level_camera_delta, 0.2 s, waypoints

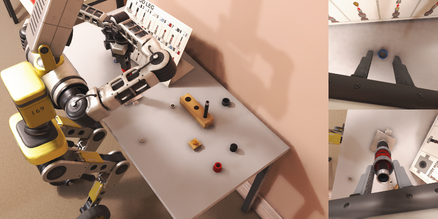R -162 972 1020, 0 100 0, 30 0 95, 40. L -246 1156 1249, -1 100 0, 45 1 -89, 42. Base. Camera 1186, 0 78 62, 100 0 0

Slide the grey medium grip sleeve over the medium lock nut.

R500502500500500500499 L500500500 B500500500
